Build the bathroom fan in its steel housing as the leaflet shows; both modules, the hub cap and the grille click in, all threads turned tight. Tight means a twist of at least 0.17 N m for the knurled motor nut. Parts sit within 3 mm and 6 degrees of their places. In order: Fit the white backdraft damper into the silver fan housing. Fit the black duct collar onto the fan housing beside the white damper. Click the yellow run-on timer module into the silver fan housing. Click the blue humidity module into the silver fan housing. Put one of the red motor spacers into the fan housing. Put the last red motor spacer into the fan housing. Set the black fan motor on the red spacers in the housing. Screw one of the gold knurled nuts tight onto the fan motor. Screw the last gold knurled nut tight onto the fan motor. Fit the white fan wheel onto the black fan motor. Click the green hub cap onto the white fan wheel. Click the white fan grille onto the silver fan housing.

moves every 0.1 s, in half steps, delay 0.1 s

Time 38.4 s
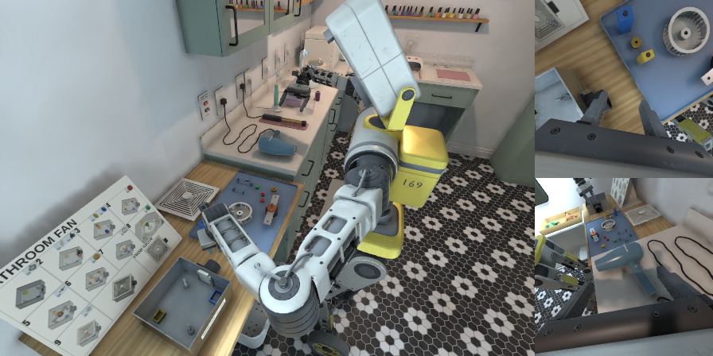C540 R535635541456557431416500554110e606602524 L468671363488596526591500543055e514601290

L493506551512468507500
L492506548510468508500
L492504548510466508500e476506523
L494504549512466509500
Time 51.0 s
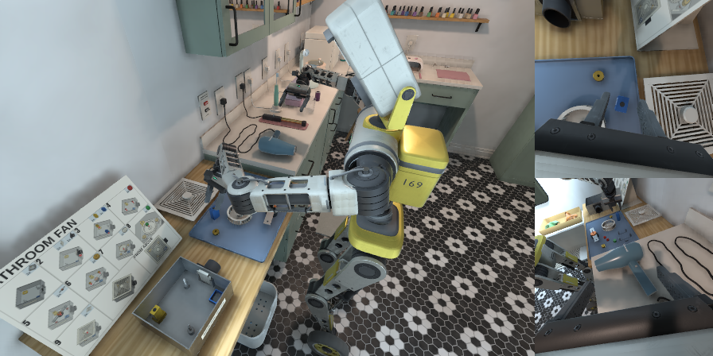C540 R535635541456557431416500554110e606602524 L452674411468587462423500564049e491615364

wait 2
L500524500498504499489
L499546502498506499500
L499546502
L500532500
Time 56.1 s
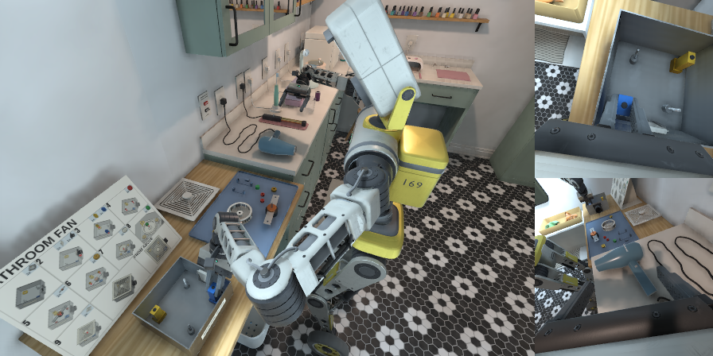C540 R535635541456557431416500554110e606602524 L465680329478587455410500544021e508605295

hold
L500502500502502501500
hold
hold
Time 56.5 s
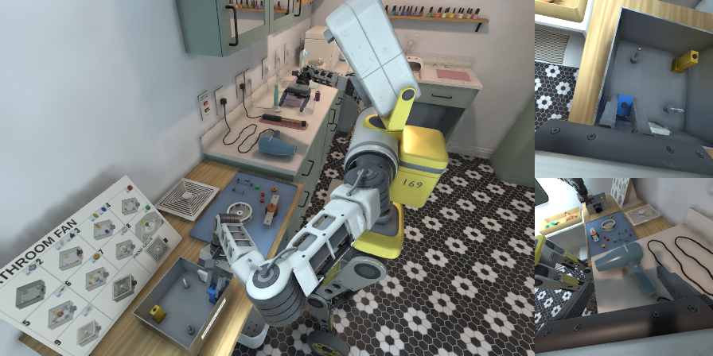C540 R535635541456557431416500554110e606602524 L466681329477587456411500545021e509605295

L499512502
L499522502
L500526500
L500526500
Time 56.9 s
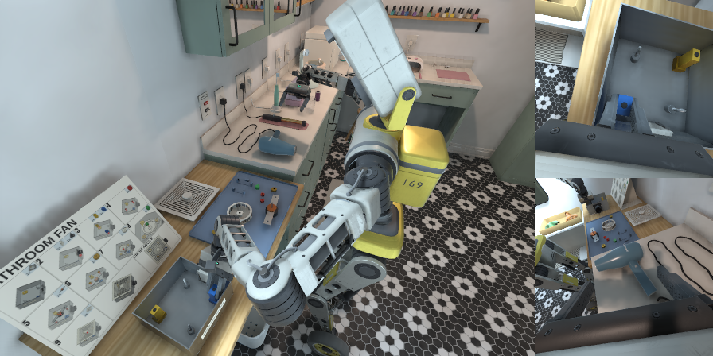C540 R535634541456557431416500554110e606602524 L466683329477586455411500545021e508606296

L500526500
hold
hold
L500512500
L500504500
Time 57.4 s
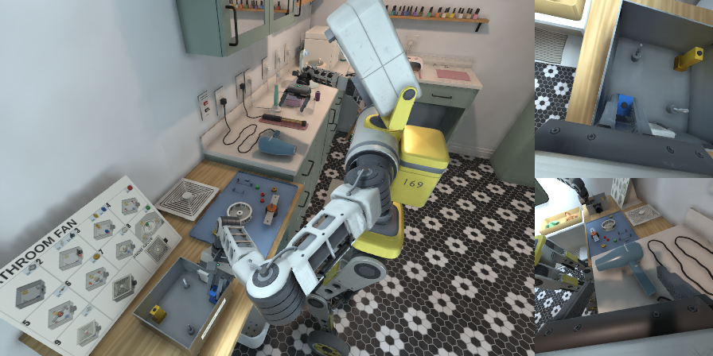C540 R535635541456557431416500554110e606602524 L466684329477586455411500545021e508607296

L500500500
L499496502
hold
hold
L499496502500500500510
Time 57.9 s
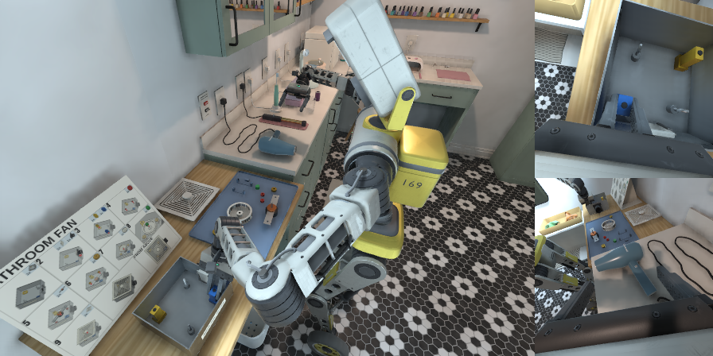C540 R535634541456557431416500554110e606602524 L466684329477587455411500545021e508606295

L499496502500500500509
L500496500
hold
hold
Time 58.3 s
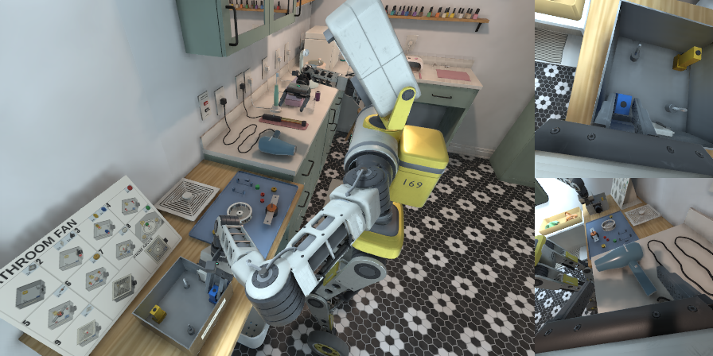C540 R535634541456557431416500554110e606602524 L465683330477587455411500545030e508606295

hold
L500474500
L502448505
L509438527500506500500
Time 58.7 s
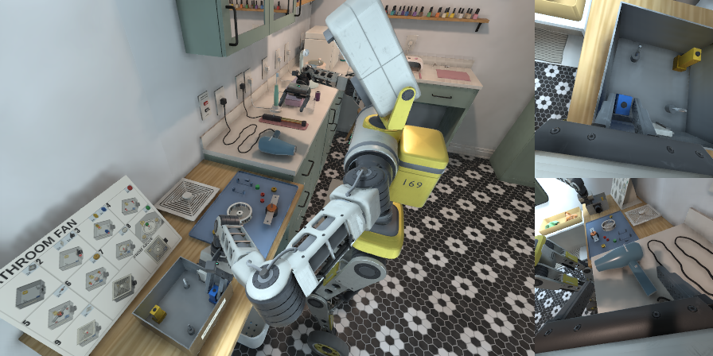C540 R535635541456557431416500554110e606602524 L465679330477587455411500545030e509605294

L517444551500514500500
L521462574500520500500e472494528
L527484592500524500500e459500544
L528496599500526500500
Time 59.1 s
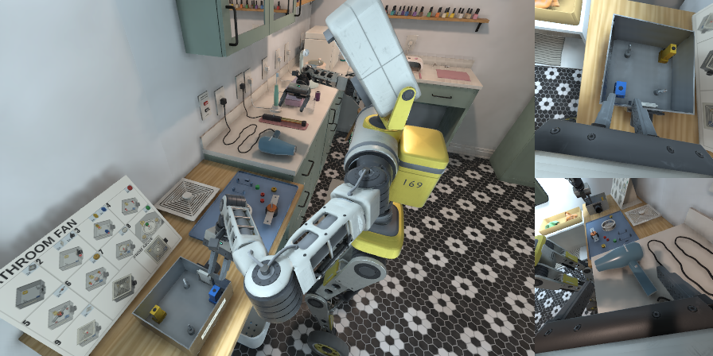C540 R535635541456557431416500554110e606602524 L469669340473587458415500553030e506603297

L530500600500528500503
L531502598500528500500
L531502598500526500503
L530500600500526500500
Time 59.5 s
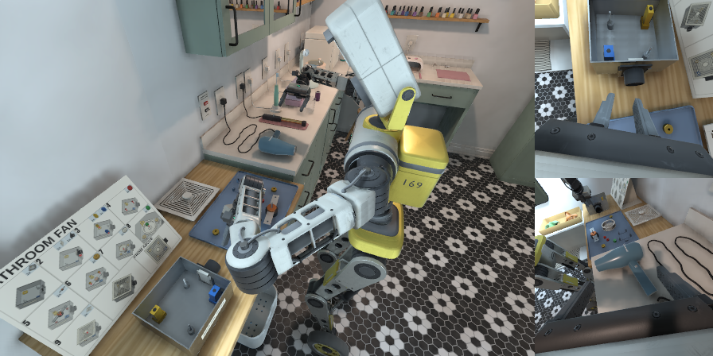C540 R535634541456557431416500554110e606602524 L476669364464587465430500572036e495608315

L530500600500526500503e467510586
L530500600500526500500
L530500600500526500503
L532500600501528498500e483490594
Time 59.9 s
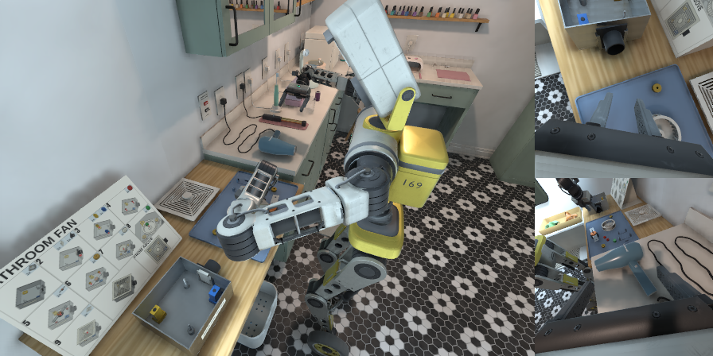C540 R535635541456557431416500554110e606602524 L483669386457586473446500584042e489610335

L531500598501528498503e488484592
L531500598500526500500e497496591
L533502598500526500500e504502589
L532502600502528501500
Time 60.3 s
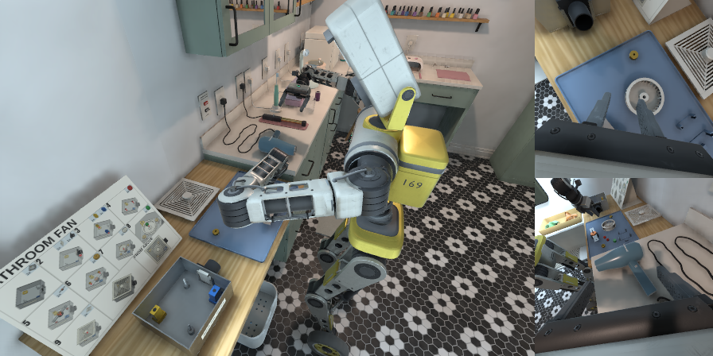C540 R535635541456557431416500554110e606602524 L491669408453586482464500593045e488609356

L531508598502528501500
L527526590500524500500
L524546576501520498500
L516552547503514499500
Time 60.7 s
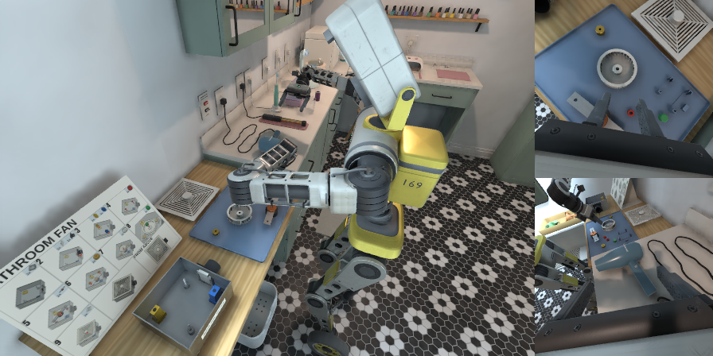C540 R535635541456557431416500554110e606602524 L497673429451586491483501598045e493612372

L507550522502506501500
L502536507
L502520501
L500508500
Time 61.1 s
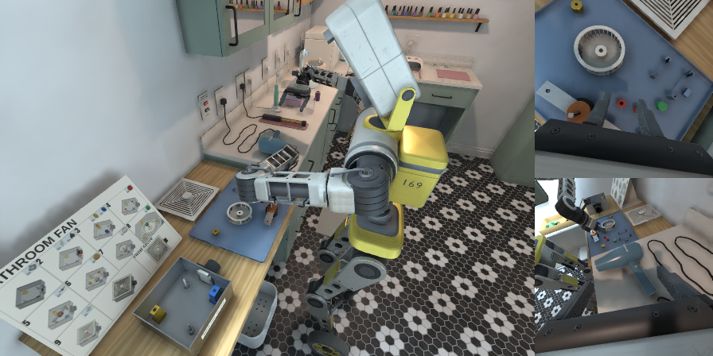C540 R535635541456557431416500554110e606602524 L499682434450586493487500599045e495616375

hold
hold
hold
hold
L498520499500502500482
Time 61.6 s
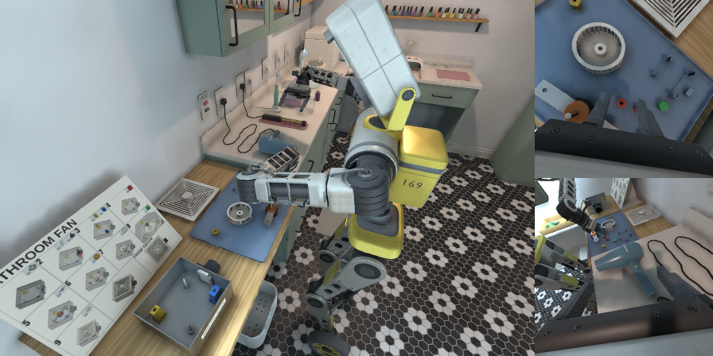C540 R535635541456557431416500554110e606602524 L499683434450586494487500599045e495616375

L498538499
L499536497
L500524500
L500514500
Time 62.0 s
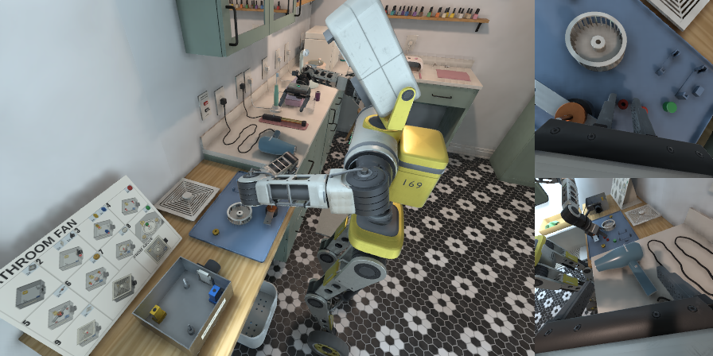C540 R535635541456557431416500554110e606602524 L499689433450586494488500599027e496620375

hold
hold
L500498500500500500473
hold
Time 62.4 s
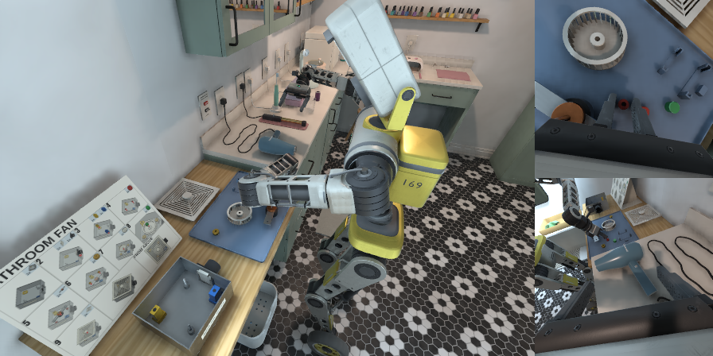C540 R535635541456557431416500554110e606602524 L499690433450586494488500599025e496620375

L500500500
hold
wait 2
L499470497
L497440492
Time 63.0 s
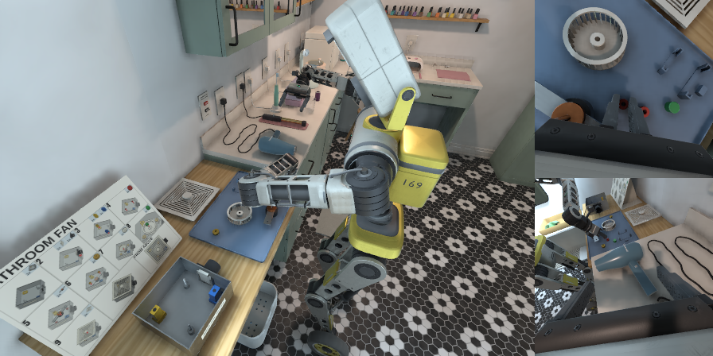C540 R535635541456557431416500554110e606602524 L499690433450587494488500599016e496619374

L490424477499502497500e476452474
L482422457498506499500e469446452
L474436434500508500500e469452426
L470456418500510500500
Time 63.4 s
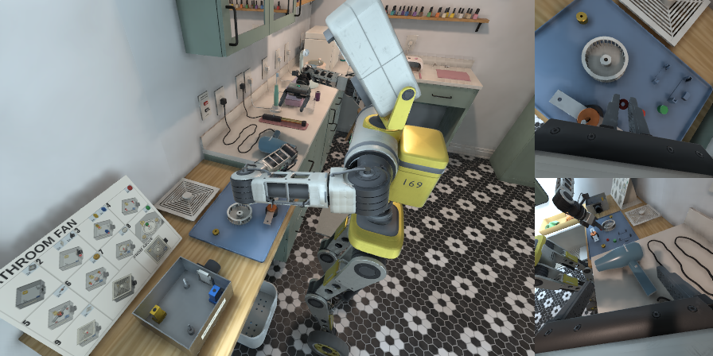C540 R535635541456557431416500554110e606602524 L496673426450587496491500600016e489608364

L466474410500512500500
L463490406498512499500
L462498404498512499500
L464500405500514500500e515480377
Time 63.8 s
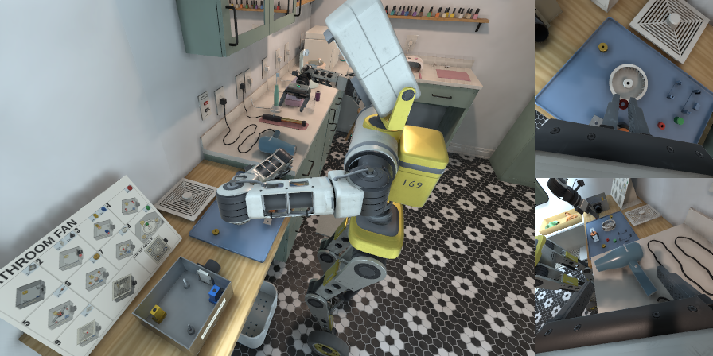C540 R535635541456557431416500554110e606602524 L488668406450587500500500600016e487603338

L464500405500514500500e527476380
L464500405500512500500e540478380
L464500405500512500500e553482379
L465500403499512502500e566488384
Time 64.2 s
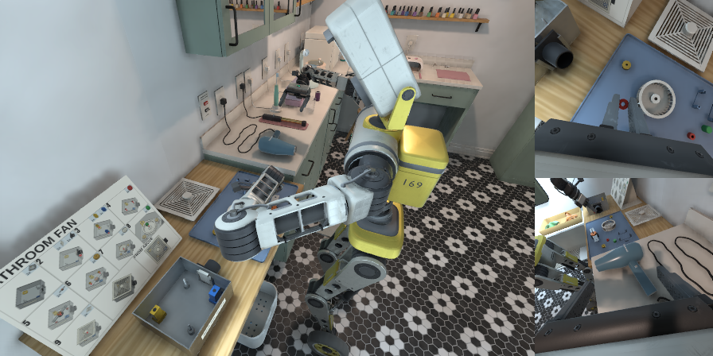C540 R535634541456557431416500554110e606602524 L481668388451587505509500600016e492599318

L465500403499512502500e577488390
L462500404498512499500
L462500404498512499500
L464500405500512500500
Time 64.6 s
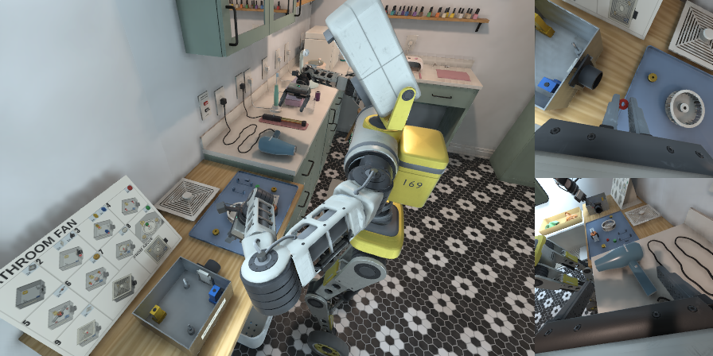C540 R535635541456557431416500554110e606602524 L471668364451587510520500598016e514597289

L464500405500514500500
L464500405500514500500
L464502405500514500500
L465502403499514502500
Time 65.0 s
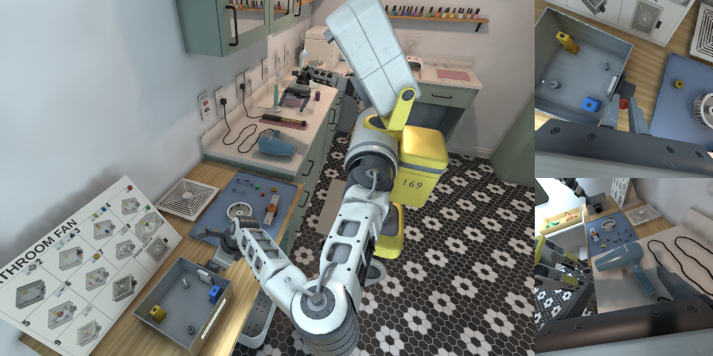C540 R535634541456557431416500554110e606602524 L464668345453587514529500596016e528597280

L465502403499512502500
L464502405500512500500
L465508407498514499500
L467516412497514501500e509506499
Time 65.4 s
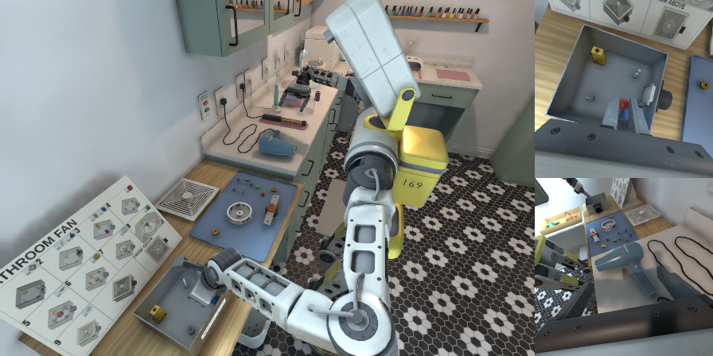C540 R535635541456557431416500554110e606602524 L455669322454587520539499592016e539597276

L476526435499510502500
L485532460
L494528483498502499500
L498520495
